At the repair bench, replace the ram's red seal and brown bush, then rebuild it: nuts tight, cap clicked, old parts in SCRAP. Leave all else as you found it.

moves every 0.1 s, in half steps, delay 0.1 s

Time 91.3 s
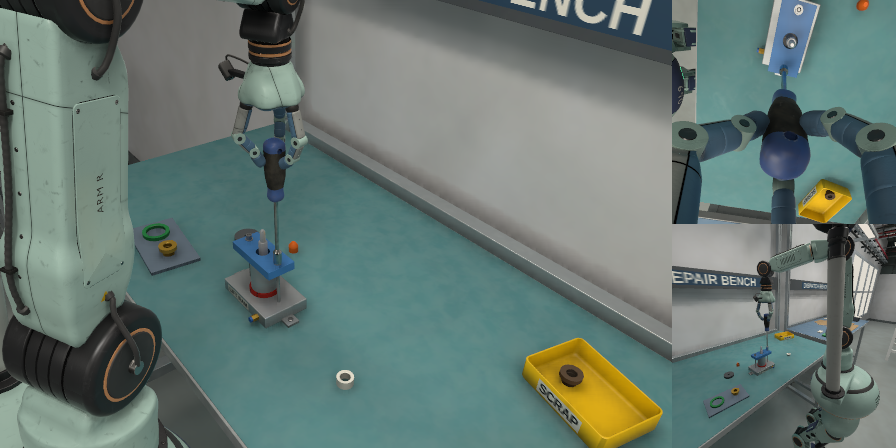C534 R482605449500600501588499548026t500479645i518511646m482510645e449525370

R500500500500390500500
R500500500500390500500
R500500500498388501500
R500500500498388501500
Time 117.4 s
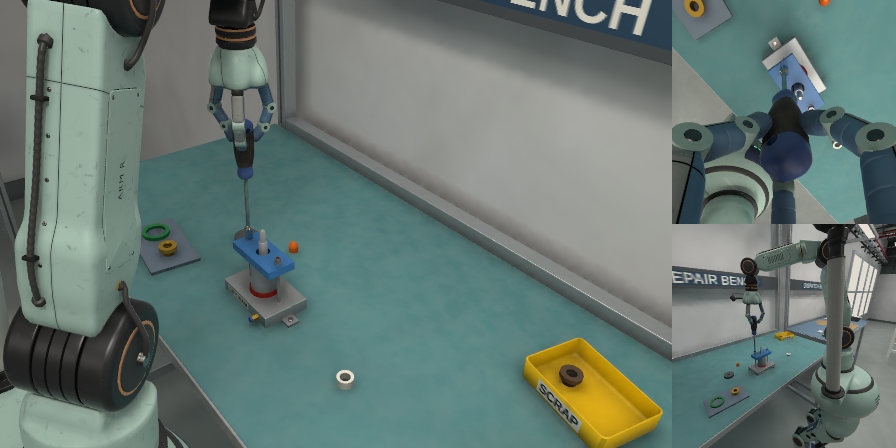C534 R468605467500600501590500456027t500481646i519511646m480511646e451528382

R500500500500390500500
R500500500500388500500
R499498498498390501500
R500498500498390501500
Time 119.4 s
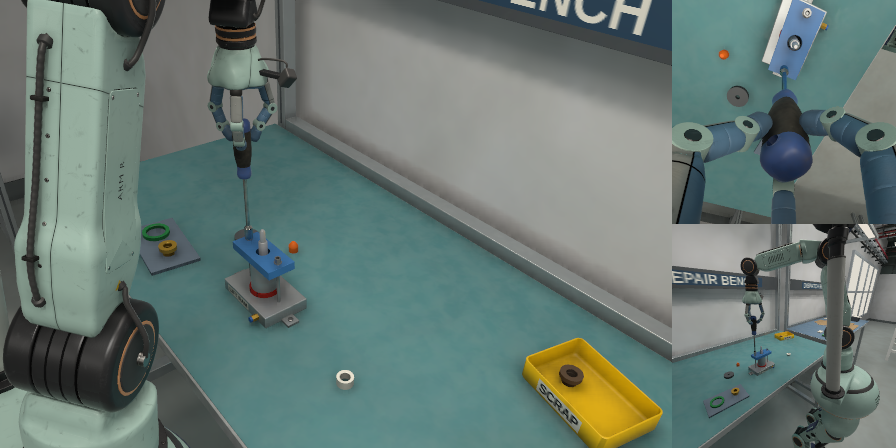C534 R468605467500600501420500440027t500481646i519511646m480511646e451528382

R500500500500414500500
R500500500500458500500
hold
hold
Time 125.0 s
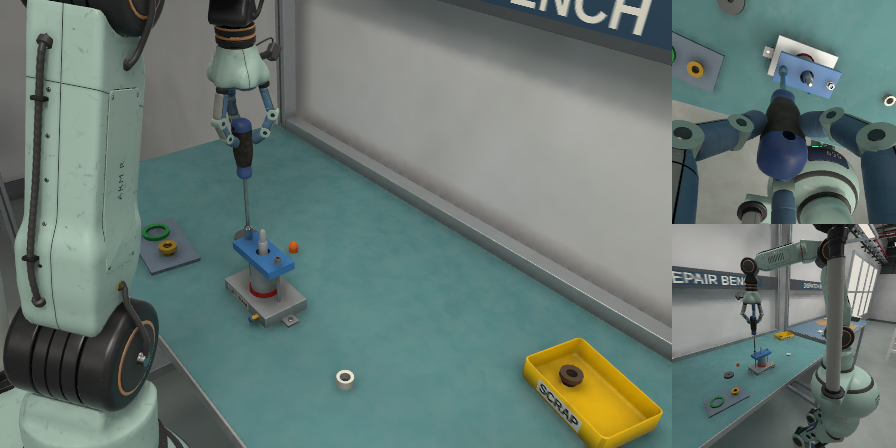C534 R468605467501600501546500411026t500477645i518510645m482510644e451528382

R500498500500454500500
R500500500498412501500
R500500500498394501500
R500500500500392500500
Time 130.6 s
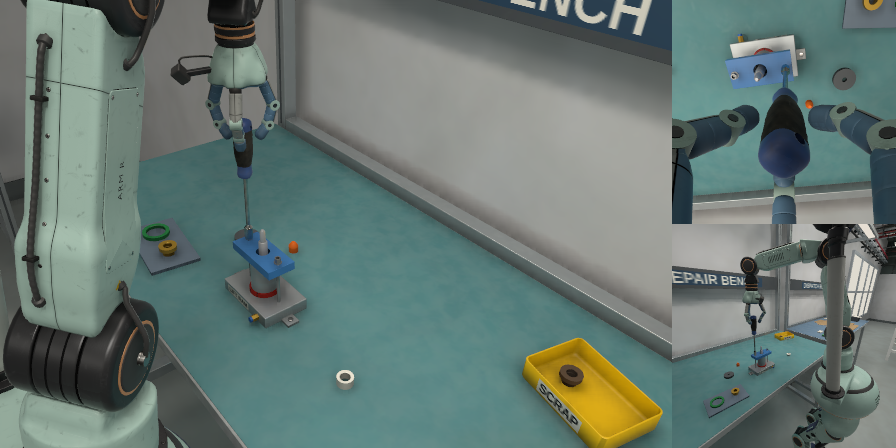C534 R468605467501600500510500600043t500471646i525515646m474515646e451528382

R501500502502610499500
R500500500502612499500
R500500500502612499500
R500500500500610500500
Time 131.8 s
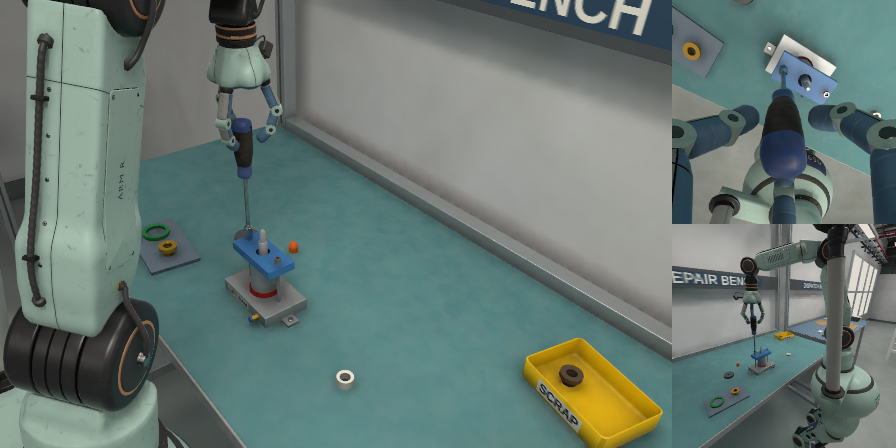C534 R468605467500600500562500422043t500471646i525515646m474515646e451528382

hold
R500500500
hold
Rt500510500i492495500m508495500
Rt500506499i493496498m508495498
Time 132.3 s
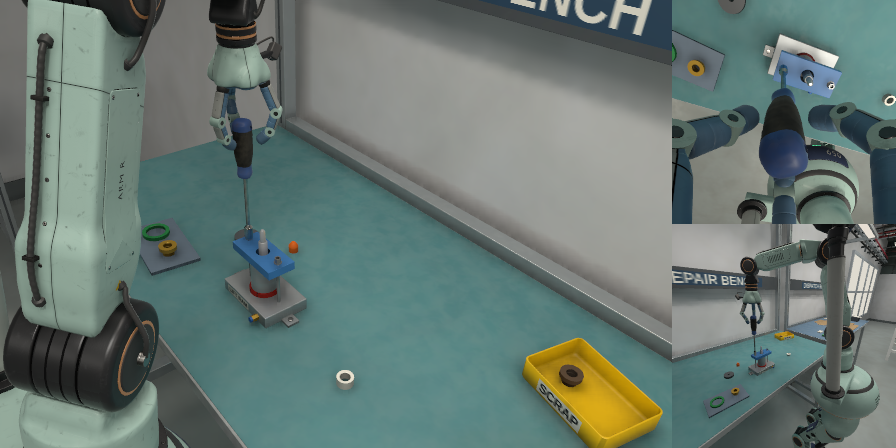C534 R468605467500600500547500412043t500471646i525515646m474515646e451528382

Rt500503500i497498500m503498500
Ri497498500
Rt500509497i491495497m510494496
Rt500518492i479488488m522487487
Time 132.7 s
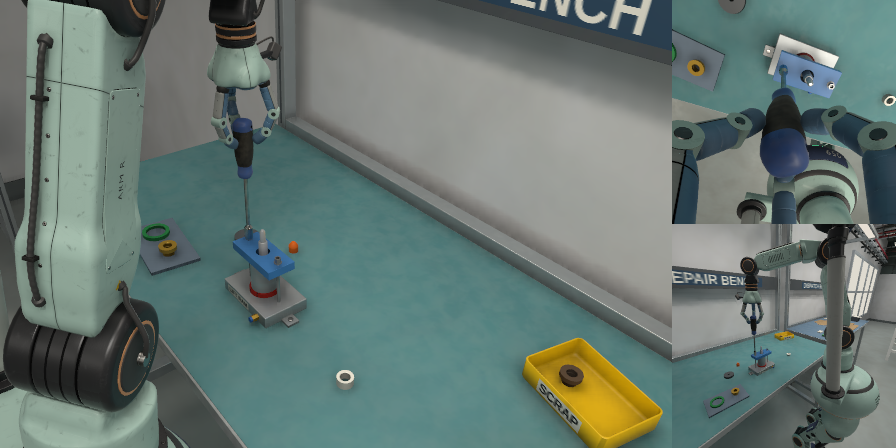C534 R468605467500600500547500412031t500476646i519511646m479512646e451528382

Rt500519491i478488487m524486486
Rt500516492i480489488m521488488
Rt500516493i481489489
hold
R500498500500476500500
R500498500500432500500
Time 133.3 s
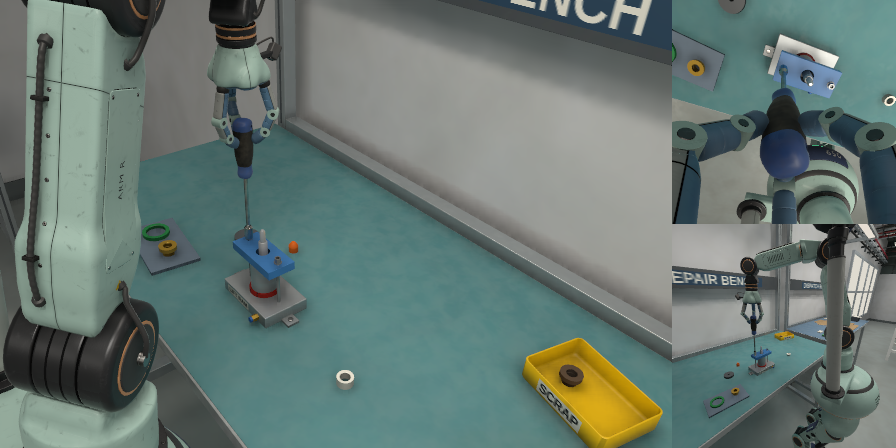C534 R468605467500600500549500413027t500479645i518510645m481511646e451528382

R500498500500402500500
R500498500500392500500t500518491i478488486m523486486
R500498500498388501500t500520490i475486484m526485484
R500498500498388501500t500523488i473484481m529483481
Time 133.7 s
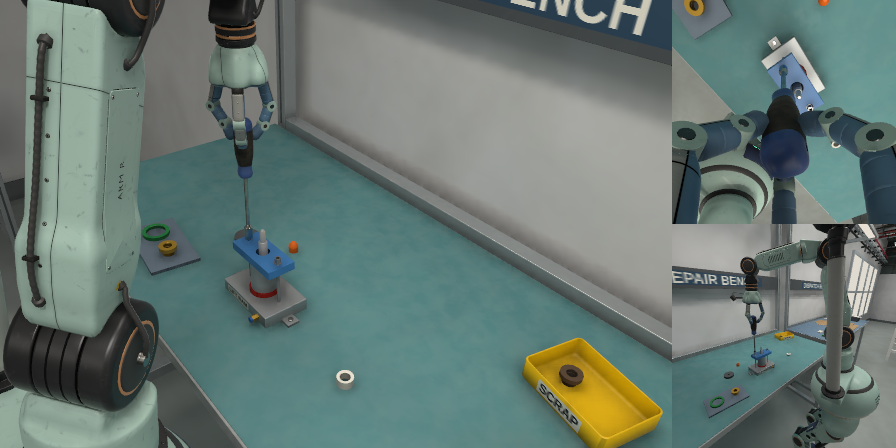C534 R468605467500600501590500456027t500479645i518510645m481511645e451528382

R500500500500388500500
R500500500500390500500
R499498498498392501500
R500498500498390501500
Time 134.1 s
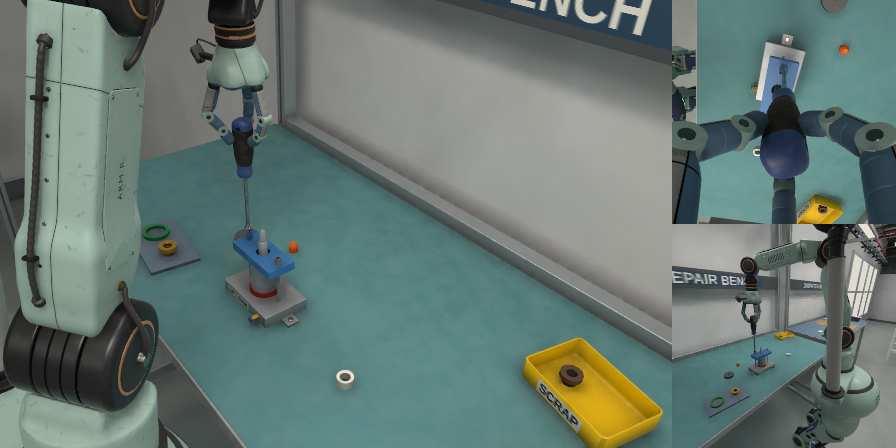C534 R468605467501600500588499547026t500479645i518510645m481511645e451528382

R500500500499390503500
R500500500499390503500
R500498500500390500500
R500500500500390500500
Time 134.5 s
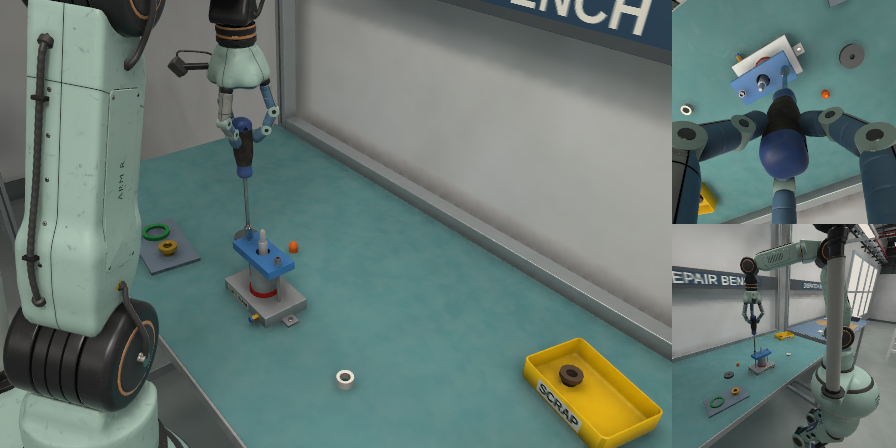C534 R468605467500600500526500597026t500479645i518510645m481511645e451528383

R500500500500390500500
R500500500498388501500
R500500500498390501500
R500500500498390501500
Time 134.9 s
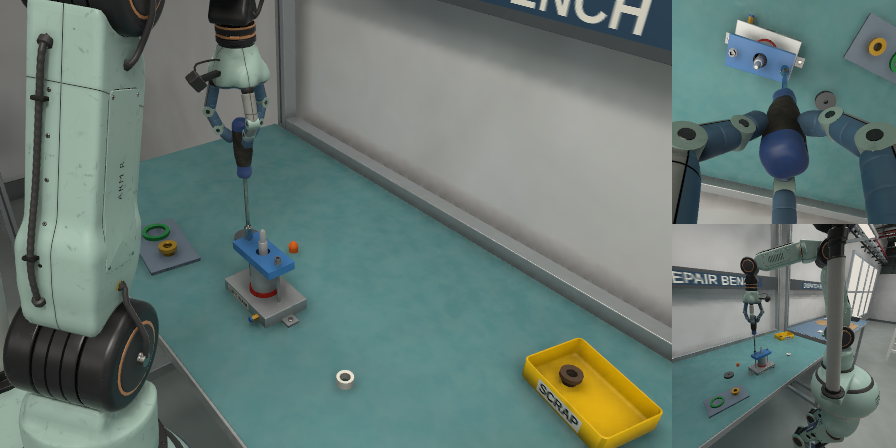C534 R468605467500600500447500585026t500479645i518510645m482511645e451528382

R500498500500388500500
R500498500500388500500i472486481
R500498500498390501500
R500500500498390501500
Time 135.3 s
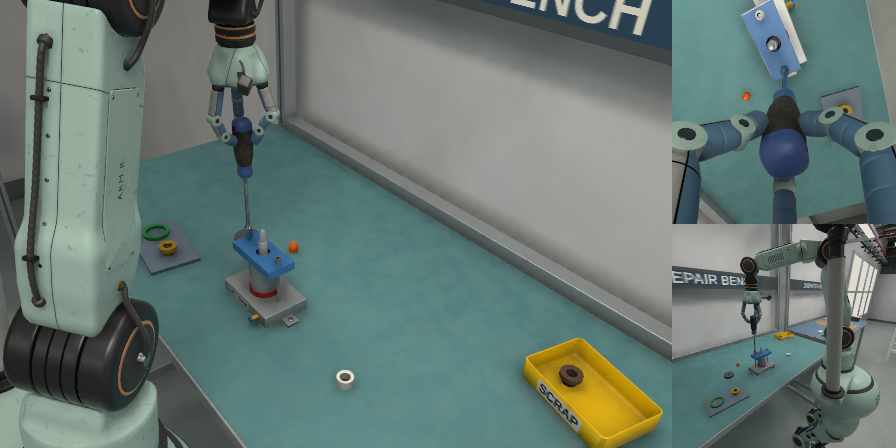C534 R468605467501600500402501518026t500479645i517510645m482511645e451528382

R500500500501390502500
R499500498501390502500
R499498498500390500500
R500500500500390500500
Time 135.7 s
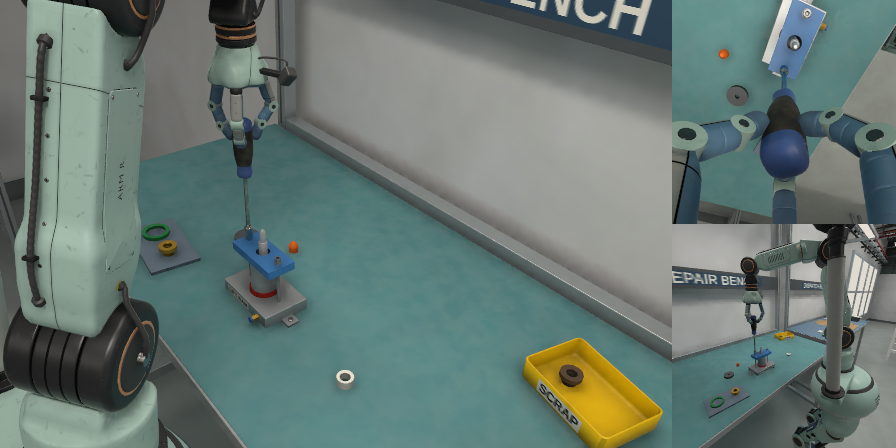C534 R468605467500600501420500440026t500479645i517510645m481511645e451528382

R500500500498414501500
R502500499500458500500
hold
Rt500520490i475487484m526485484
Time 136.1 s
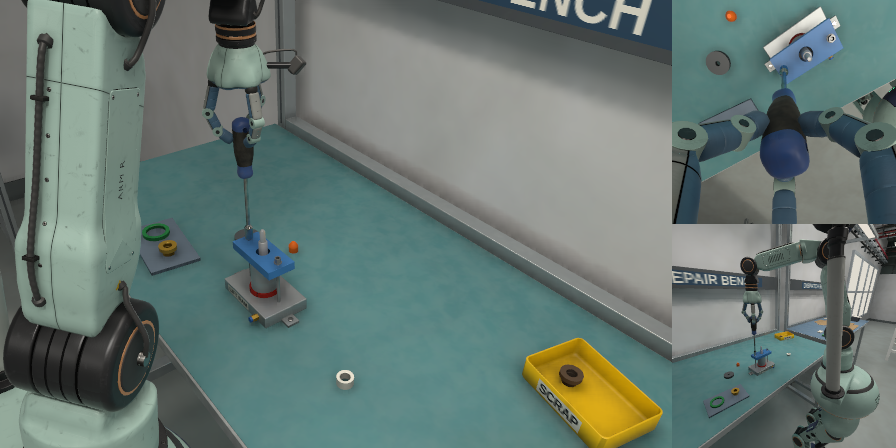C534 R468605467500600501459501409026t500479645i517510645m481511645e451528382

Rt500515493i481490489m520488489
R500500500499504498500
R500498500499512498500
R498490501500514500500
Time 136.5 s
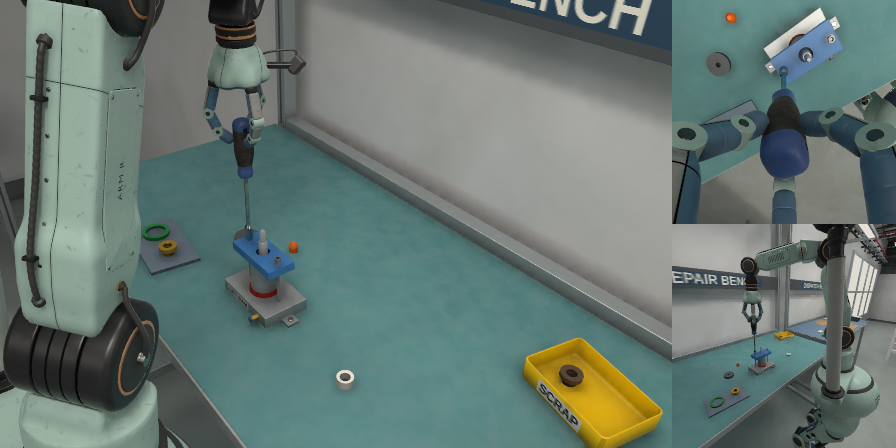C534 R468605467501600501456501410027t500479645i518510645m481511646e451528382

R500476500
R505466497501508502500
R513464491504516503500
R525478488509532505500t500518491i478488487m524486486
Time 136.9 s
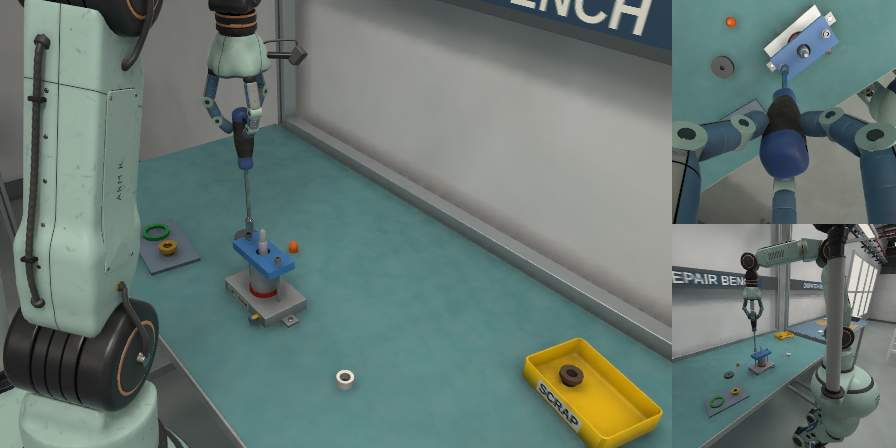C534 R468599466500600501449501414027t500479645i518510645m481511646e451528381

R533500481513550509500t500520489i475487484m526485483
R539518479515560513500t500523488i472485482m529483481
R537522480516566514500
R533524481515566517500
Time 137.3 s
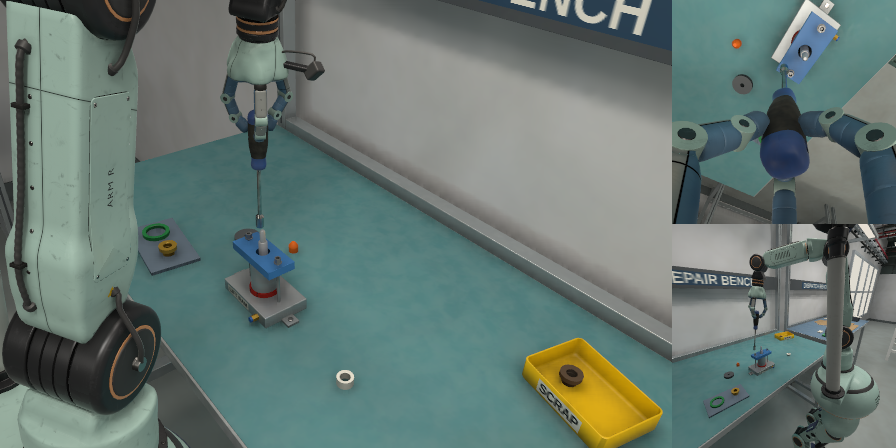C534 R476600463494599512421503439026t500479645i517510645m481511646e451526375

R531524480514564520500
R529524481513564522500
R528522484512564523500
R528522484511562526500
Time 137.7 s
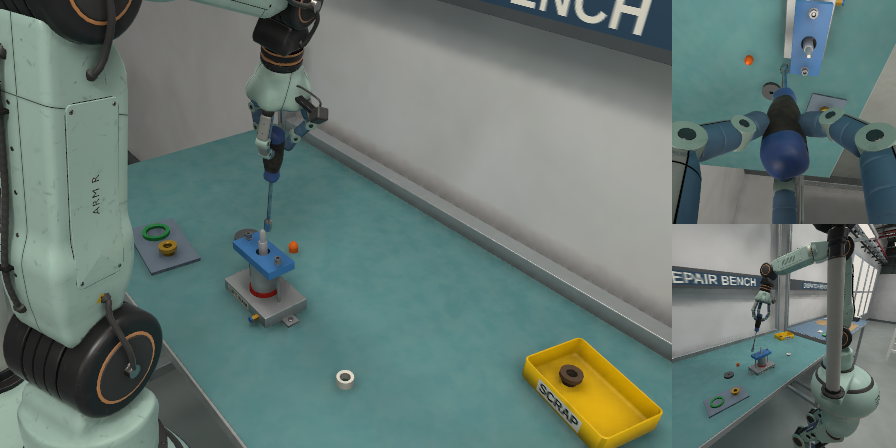C534 R482605459488596527402492484026t500479645i517510645m481511646e449525369

R526522485510560529500
R526520485509560531500
R526520485507560532500
R526522485506558535500
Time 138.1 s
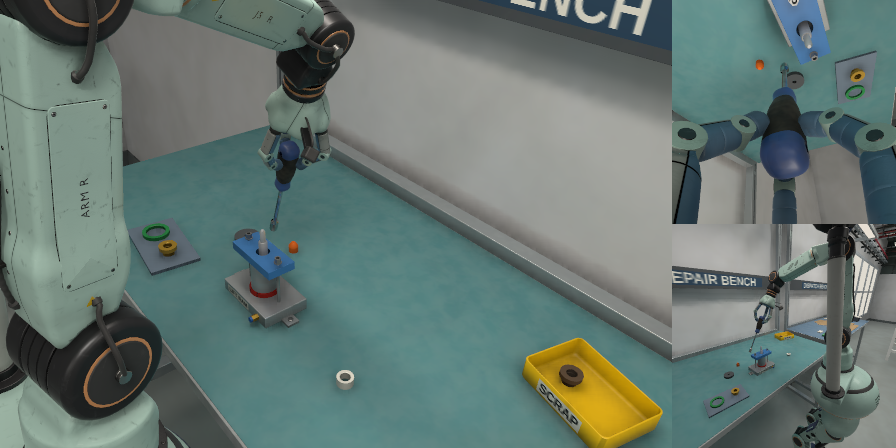C534 R487609457483591539406473522026t500479645i517510645m481511646e448525367

R526522485505556538500
R526522485506556539500
R526522485505556542500
R526522485503552543500
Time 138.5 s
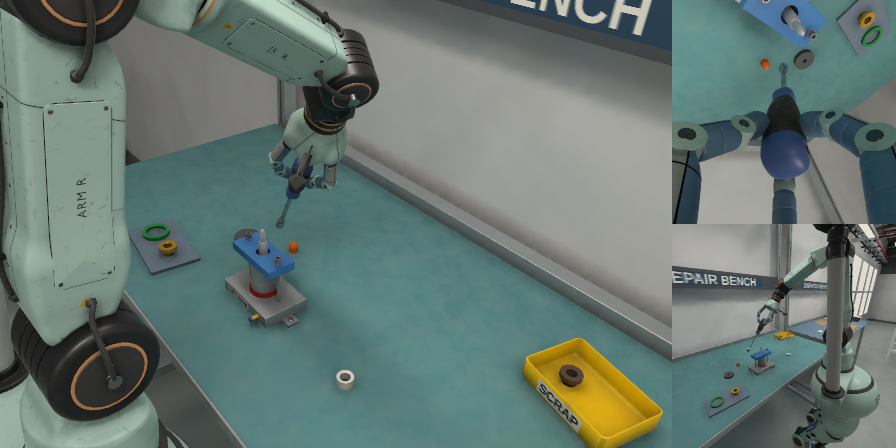C534 R493614454477583551435448555026t500479645i517510645m481511646e449525369

R527524487502550546500
R527528487502550548500
R528528484502548548500
R528532484501546551500
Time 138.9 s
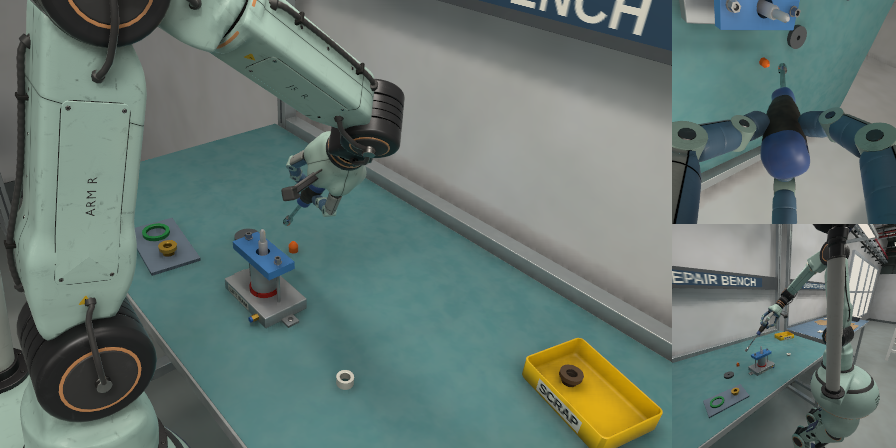C534 R499620451472572564488431572026t500479645i517510645m481511646e455526372

R530538483500544554500
R534546483500542554500
R536554482498540555500
R533564481499534552500
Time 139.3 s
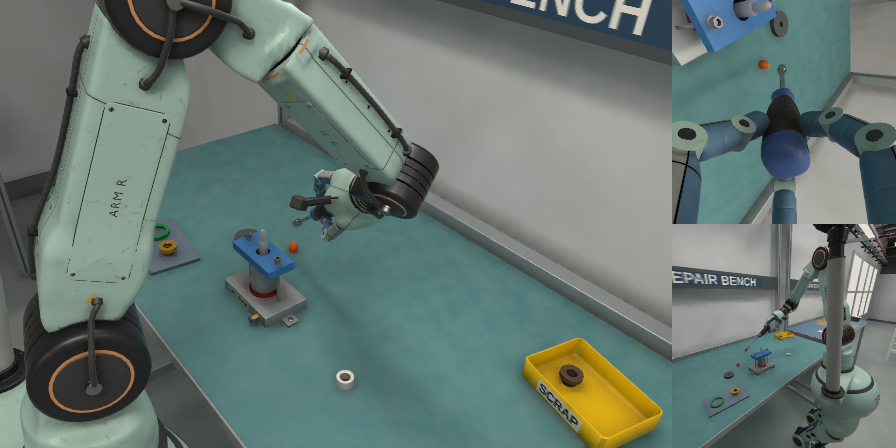C534 R505627448468561572532435569026t500479645i517510645m481511646e466530377

R531574482499526543500
R527576487498520532500
R516570492499512521500
R507560496500506509500
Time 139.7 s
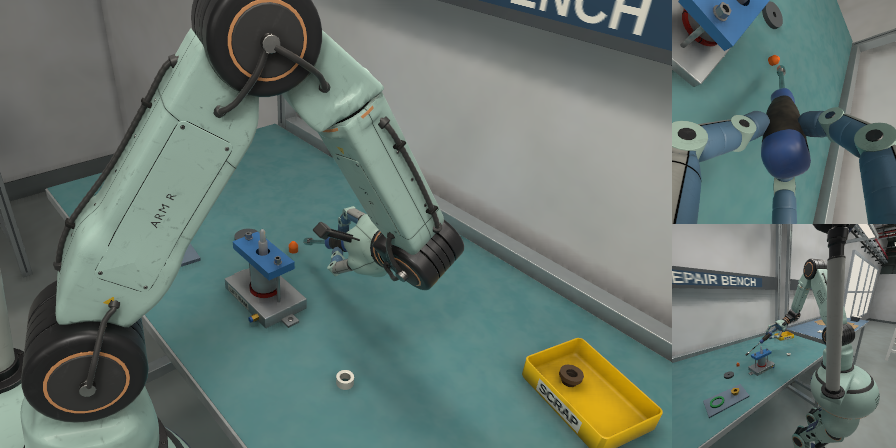C534 R513644445465551579566454559026t500479645i517510645m481511646e485539381

R504550498499502503500
R502540499
R500530500500500500500
R499520498
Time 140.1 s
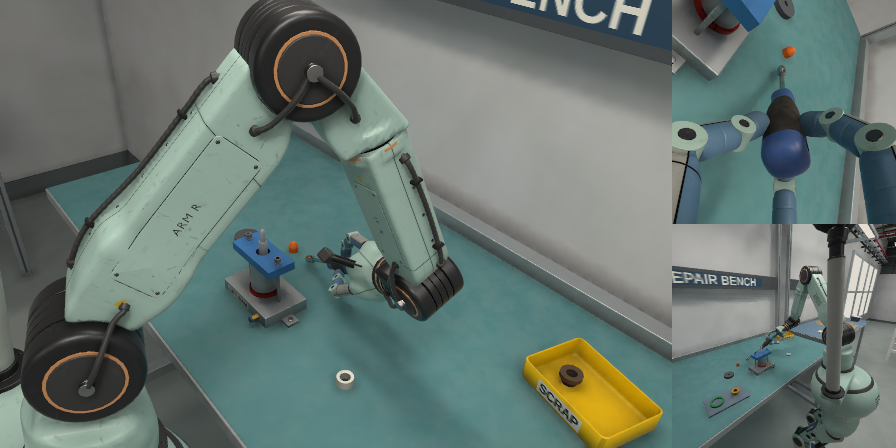C534 R513654444465550579568456558026t500479645i517510645m481511646e494546384

hold
hold
hold
R500500500t500511495i485492492m516491492
Rt500499500i499500500m501500500
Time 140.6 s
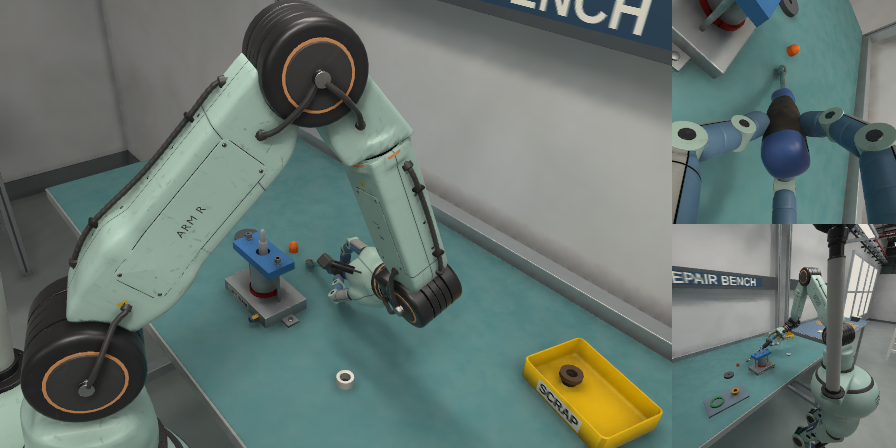C534 R513656444465550579568456558026t500479645i517510645m481511646e496548384

R503508496i501500500m499500500
R505522488
R509540482
R510550479
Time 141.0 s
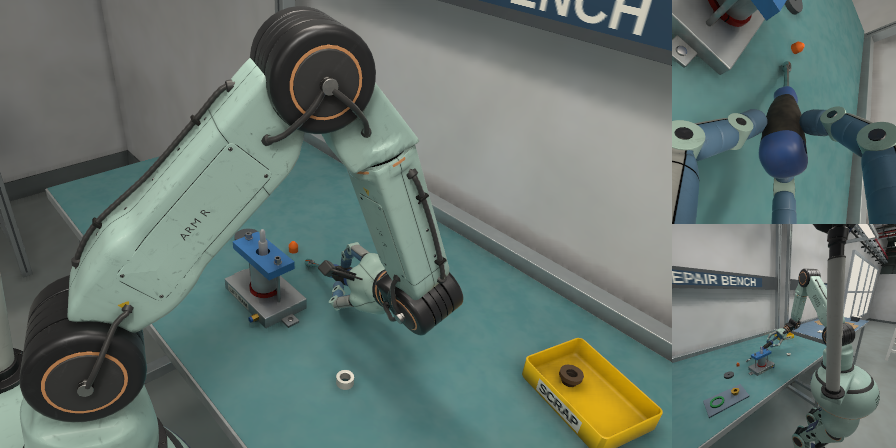C534 R514660442465550579568456558031t500477646i519511646m479512646e498549384

R509554482i499500500
R506554486m502499499
R504548489t500502499m503499499
R504538494
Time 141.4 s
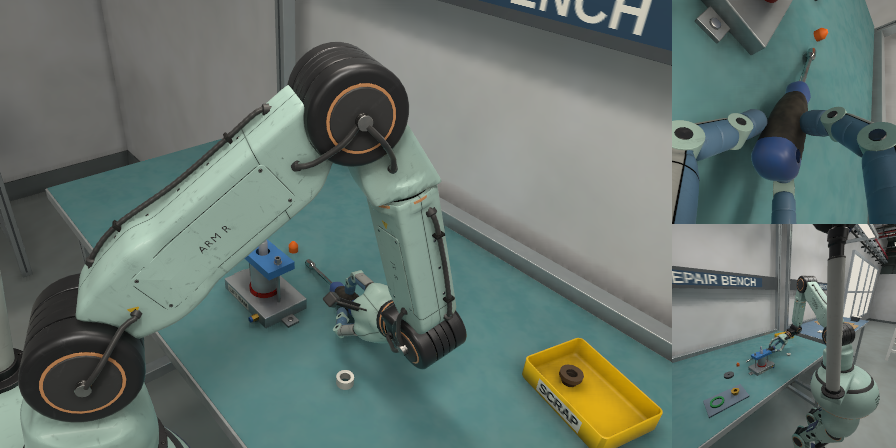C534 R516671439465550579568456558031t500477646i519511646m478512646e507558384

R501528497i499499500m504499499
R499518498t500503499
R499510498
Rm505498499
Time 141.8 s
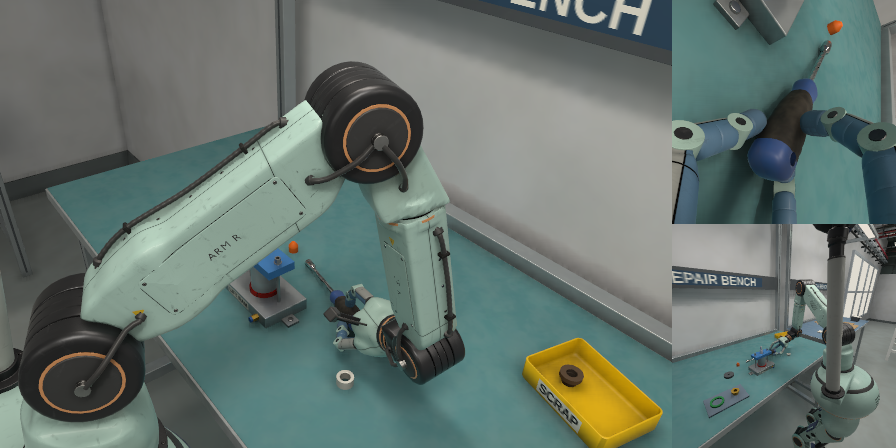C534 R516676438465550579568456558031t500477646i519512645m479513646e511563385

Rm505498498
Rt500504499i498498500
Rt500504498
Rt500490499i511506500m493504498
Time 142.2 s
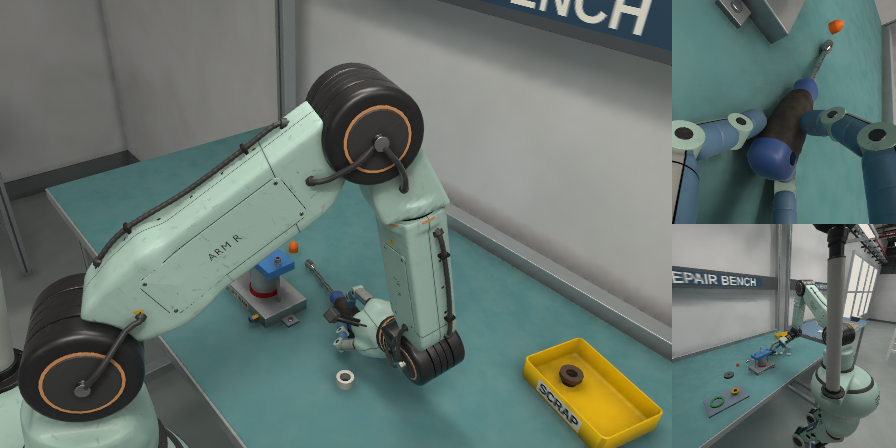C534 R516677438465550579568456558031t500477646i519511646m480513646e511563385

Rt500476500i526514500m479512499
Rt500463499i535519499m469518498
Rt500476500i522512500m477513500
R500502500t500484501i508505500m489506501
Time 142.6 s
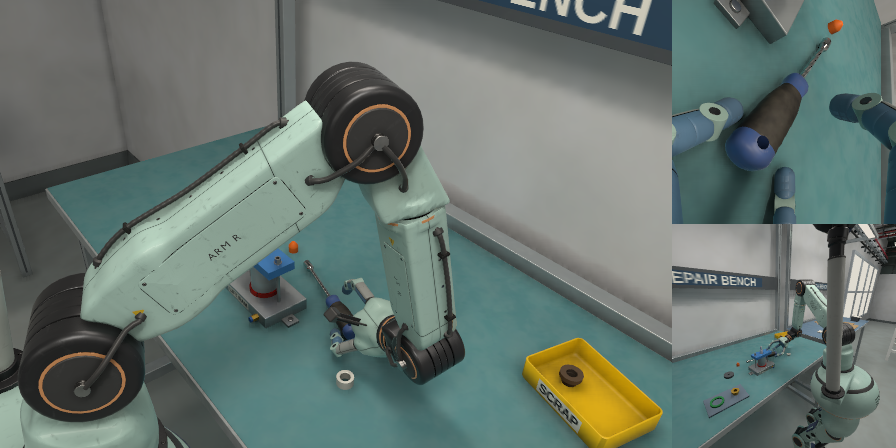C534 R516676438465550579569456558082t500455645i545526646m458526645e511563385

Rt500487501m494501501
Rt500485501m494500501
Rt500484501
Rt500483501m493499501
Rt500482500m493499500
Rt500481500m492499501
Rt500481499
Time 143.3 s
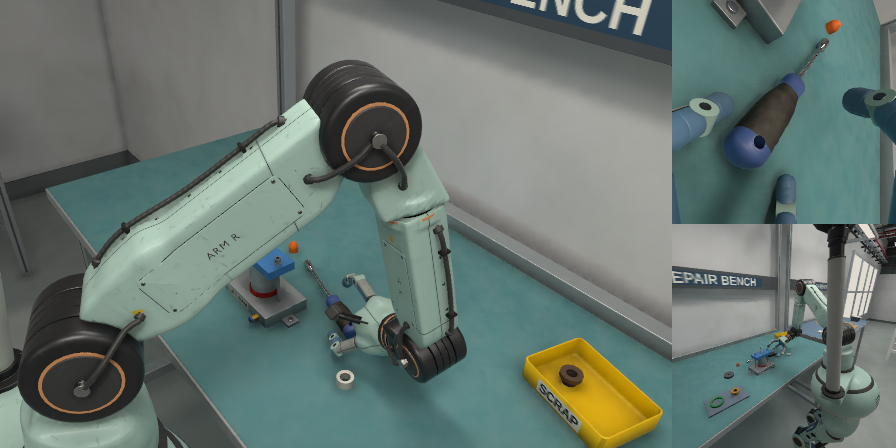C534 R517675438465550579569456558091t500450647i548528646m454528647e510562385

Rt500480499m492499500
Rt500479499m491499500
hold
Rt500478498m490499499
Rt500484499i498499500m495499499
Rt500496500i493496500m503496499
R497500499t500503500i488493500m510493499
R498478501t500505500i489494500m511492500
